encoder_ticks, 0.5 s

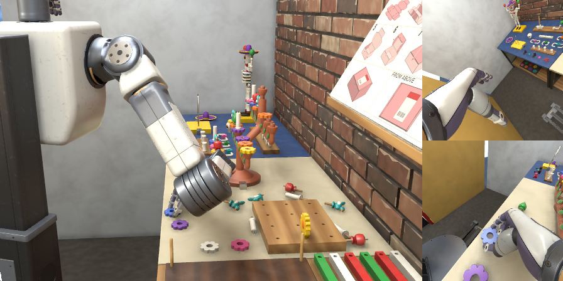R joints -30 37 5 113 79 -60 -28, 292 -237 15, -27 42 -87, 84 55 0, 24, tips 16 19 125, 15 74 126, 6 43 74, -10 41 66, -22 39 59. L joints 120 54 -78 92 86 -97 37, 548 300 587, 0 0 -100, -100 0 0, 96, tips 15 12 123, 21 -106 124, 4 -106 125, -13 -107 122, -28 -104 102. Torso joints 759. Base. Camera -920 -696 601, 93 26 -28, 27 -96 -1
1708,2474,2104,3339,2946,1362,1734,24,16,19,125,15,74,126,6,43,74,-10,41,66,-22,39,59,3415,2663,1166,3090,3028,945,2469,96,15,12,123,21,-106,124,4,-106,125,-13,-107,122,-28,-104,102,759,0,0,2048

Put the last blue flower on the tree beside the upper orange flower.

1755,2549,2165,3369,3012,1295,1811,9,16,29,123,16,64,124,6,43,69,-10,41,61,-21,40,56,3415,2662,1165,3089,3028,945,2469,96,15,12,123,21,-106,124,4,-106,125,-13,-107,122,-28,-104,102,759,0,0,2048
